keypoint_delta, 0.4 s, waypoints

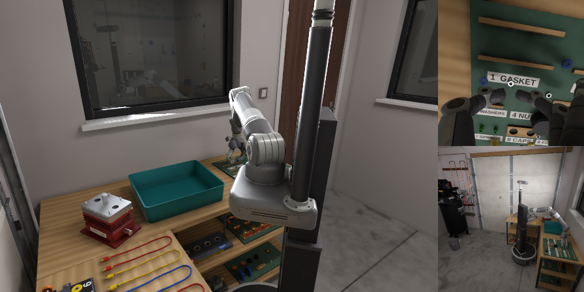R 116 696 1544, 1 100 0, 78 -1 62, 17, tips 0 -22 158, 30 125 157, 0 19 160, -30 124 157. Base. Camera 753, 0 35 94, 100 0 0

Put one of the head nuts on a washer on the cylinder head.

R499542499501501500507499506t500499500i500500500m500501500r500499501 B500500500
